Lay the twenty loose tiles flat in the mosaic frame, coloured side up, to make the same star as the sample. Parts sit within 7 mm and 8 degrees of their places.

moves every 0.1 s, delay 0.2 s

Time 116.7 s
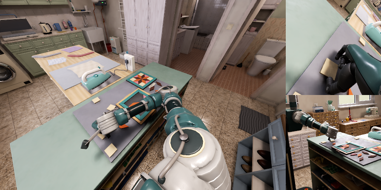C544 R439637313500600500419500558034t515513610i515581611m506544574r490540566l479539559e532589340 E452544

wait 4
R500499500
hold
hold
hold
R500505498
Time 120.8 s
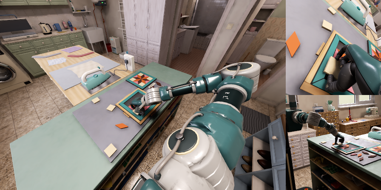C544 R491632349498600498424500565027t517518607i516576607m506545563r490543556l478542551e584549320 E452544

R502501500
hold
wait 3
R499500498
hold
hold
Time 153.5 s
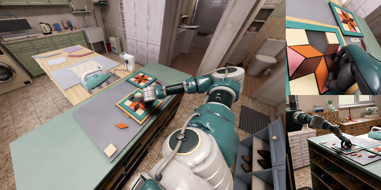C544 R502636368501600500491500600019t517523607i517569608m506545563r490542556l478542551e579556325 E452544

R510490518500503500500t498494500i499508499m500498506r500499504l500498503
R515490527500507500500m500498507l501498506
R520491537500512500500m500499507r500499506l500499504
R523492544501515500500m500500506r500499505l500500502
R524495547501516500500t501500500r500499505l500500502
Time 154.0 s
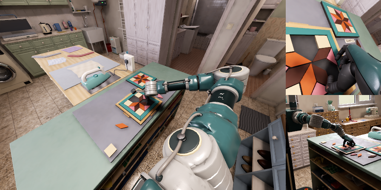C544 R507632377501600500498500600029t516516607i516577608m506543569r490541560l478540555e580554324 E452544

R525497547501516500500r500500502
R525498546500516500500r500500502
R525499546501517500500r500500501l501500501
R524500547501517500500
R524503547501516500500l500500501
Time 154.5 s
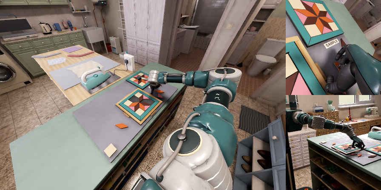C544 R520630401500600499526501597029t516516607i516578608m506543574r490540566l478540558e577557327 E452544

R524505546501516500500l500499501e475516516
R524507544501515499500
R520508539501512499500
R516512530501509499500
R511512518
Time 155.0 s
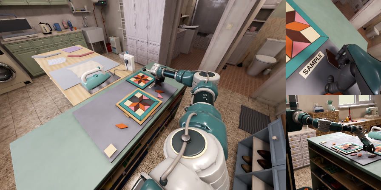C544 R533634427500600499553501585029t516516607i516578608m506543574r490540566l479539559e563568335 E452544

R506510508
R503506502
R500502499501500500500
hold
hold
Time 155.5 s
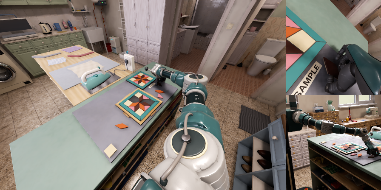C544 R537638432500600500557500582029t516516607i516578608m506543574r490540566l479539559e558571337 E452544

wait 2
R501503498t500504499i500494500
R502506498500501500500t501510499i501489500
R501505498t500507500i500495500
Rt500503499i500499499r500500499
Rt500504499i500498499m500500497r500500497l501500498
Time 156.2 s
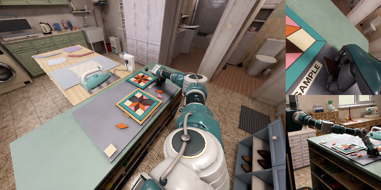C544 R537640432500600500558500582019t517522606i517570608m506543574r490540566l479539559e557572337 E452544

Rt501505498i501496498
R500499498m500500497r500500497l501501497
Rt501505499i501495499m500500497r500500497
Rm500500497r500500497l500500498
Rt500506499m500500497r500500497l500500498
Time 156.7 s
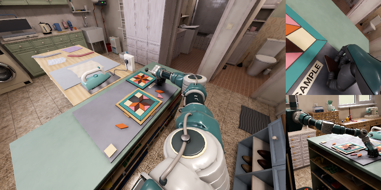C544 R537641432500600500558500582016t517525606i517570607m506543570r490540563l479539556e557572337 E452544

Ri501494498m500500497r500500497l500500498
Rm500500497l500501498
Rm500500497r500501497l500501498
R500499498
R499494496m500501498l500501498
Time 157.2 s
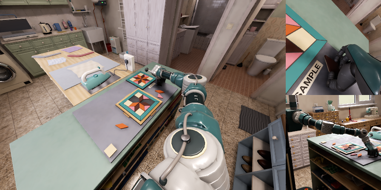C544 R537640432500600500558500582016t517526606i517570607m506543565r490540559l479540553e557572337 E452544

R496488494r499501499
R489482487501498500500
R481480479500495500500
R474482470500491500500r500502499
R468485465500488500500
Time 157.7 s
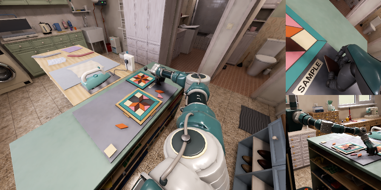C544 R533635428500600500555500584016t517526607i517570607m506544563r490541556l478541551e562569336 E452544

R464489462500486500500
R464491462499486500500
R464494461499485500500
R464495461499485500500
R463497461499485500500
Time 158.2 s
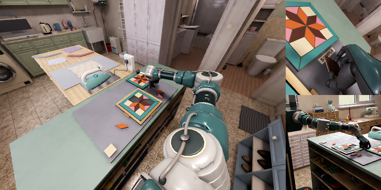C544 R515629410501600501534499594016t517526607i517570607m506544563r490543556l478541551e569564332 E452544

R463499461499486501500
R464500461500486501500
R464501461500486500500
R464502461500485500500
R464504463499486500500e492504505
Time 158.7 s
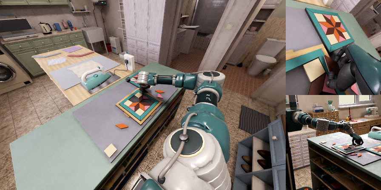C544 R498629393501600501511499599016t517526607i517570607m506544563r490543556l478541551e569564332 E452544

R469506467499489500500
R475506473500492500500
R484508481
R491507489
R496505494
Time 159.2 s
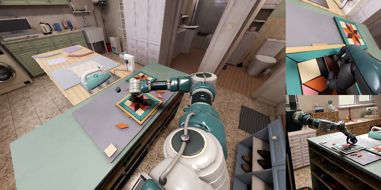C544 R482632377501600501492500600016t517526607i517570607m506544563r490543556l478541551e564568335 E452544

hold
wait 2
R500500498
R500502498500502500500
R500505498
R500505498
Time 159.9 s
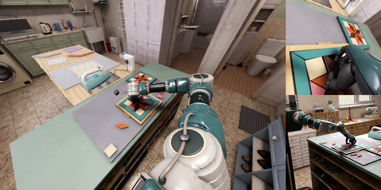C544 R481634375501600500492500600016t517526607i517570607m506544563r490543556l478541551e563569336 E452544

R501503498
hold
hold
hold
Rt500505498i500495499
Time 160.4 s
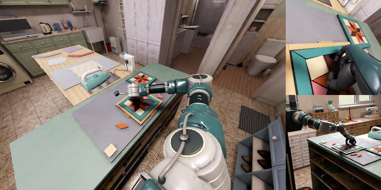C544 R481636375501600500493500600016t517526607i517570607m506544563r490543556l478541551e562570336 E452544

Rt500502500i500498500
Rt500499500i500501500
R499498498t500498500
R498495494t500497500i500502500
R496493488500499500500t499495500i499505500m500499503r500499502l500499501
R493492477500498500500t499494500i499505500m500500506r500497503l501497503
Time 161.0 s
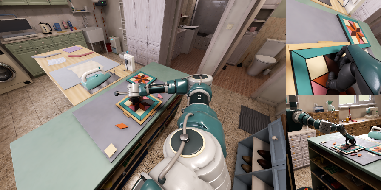C544 R481636375501600500493500600018t517524607i517570607m506544563r490543556l478541551e562570336 E452544

R491493467500497500500m500499507r500499505l501498505
R487495457500496500500m500500506r500499503
R485496450500495500500i500501500m500500505r500499506
R484498447500494501500r500499505l500500502
R484500447500494501500m500500502r500500504
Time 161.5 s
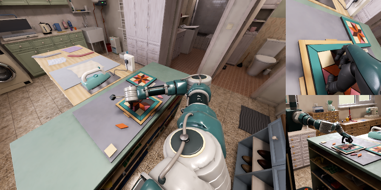C544 R477633362501600500489500599026t516518607i516576608m506543571r490541560l479539555e561571336 E452544

R484503447500494500500l500500502e480514506
R484506448499494500500r500500501
R486508455499495500500l500500502
R490510464499496500500
R494510477
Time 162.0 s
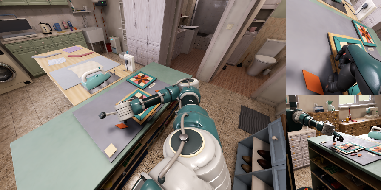C544 R467635334500600500478500598027t516518607i516576608m506543574r490540566l478539558e549581339 E452544

R497510486500499500500
R499507493
R499502497
hold
hold
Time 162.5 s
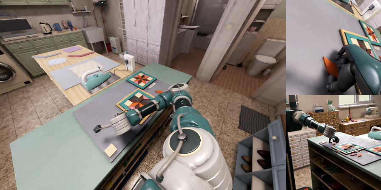C544 R465639325500600500475500597027t516518607i516576608m506543574r490540566l478539559e545586339 E452544

hold
R500504499t500503500i500497500
R500507499t501505500i501492500
R500506499i501495500
Ri501495500
Ri500496500
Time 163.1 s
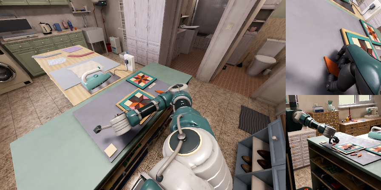C544 R465640326500600500475500597023t516520607i517573608m506543574r490540566l478539559e545586339 E452544

Rt500501500
Rt500499499i500498499
Rt500502499i501497499m500500498r500500498l501500499
Rt500505498i501495498m500500497r500500497l501501497
Rm500500497r500500497
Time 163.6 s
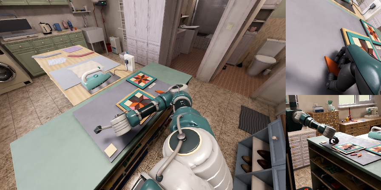C544 R465641326500600500475500597018t517522606i517568608m506543574r490540566l478539559e545586338 E452544

Rt500506499i501493498m500500497r500500497l501500497
R501499499m500500497r500500497l500500498
R501494500t500505498m500500497r500500497l500500498
R502488504i501492497m500500497r500500497l500500498
R504483512501504500500
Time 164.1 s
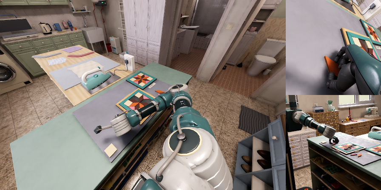C544 R465641326500600500475500597017t517524607i517567608m506544569r490540561l479540555e545586339 E452544

R508481520501508500500m500500497r500501497l500501498
R511484527500513500500
R512487531500516500500e511485501
R512491533500518500500m500501498r499501499l500501499e509487501
R512493533501518499500e507490501
